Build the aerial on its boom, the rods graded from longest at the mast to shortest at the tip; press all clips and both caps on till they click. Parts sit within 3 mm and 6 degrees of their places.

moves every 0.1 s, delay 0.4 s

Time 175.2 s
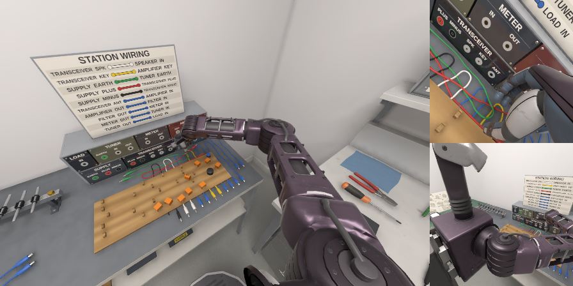C542 R466616368500600500440500580031t513517605i520561605m506561606r492534556l483533550e543566327 E472542

R553499522501520500500e524494493
R555499521500520499500
R555499518500520499500
R556499515500521500500
R557499512501520500500
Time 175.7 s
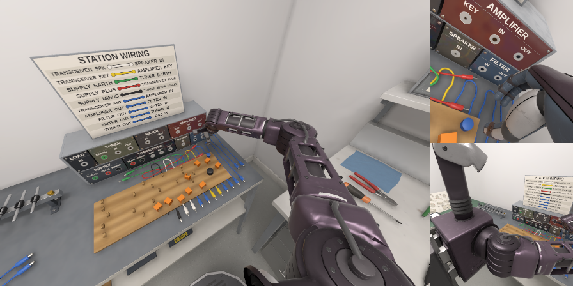C542 R493616384500600500475500597031t513517605i520561605m506561606r492534556l483533550e555566325 E472542

R559499510501520500500
R559499507500520499500
R559499505500520499500
R558499502500520500500
R557499499500519500500e516494491
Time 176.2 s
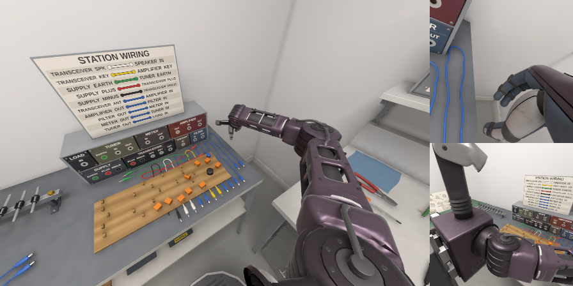C542 R524616393500600500512500599031t513517605i520561605m506561606r492534556l483533550e567564320 E472542

R555499496500518499500
R552499495501517499500
R546499494500516500500
R539499493500513500500
R533499493500511500500
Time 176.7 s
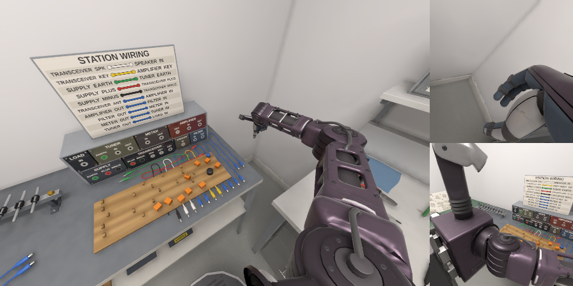C542 R556616395500600500547500588031t513517605i520561605m506561606r492534556l483533550e576563315 E472542

R528499493500509499500
R522500494500508499500
R516500495500506500500
R508499497500503500500
hold
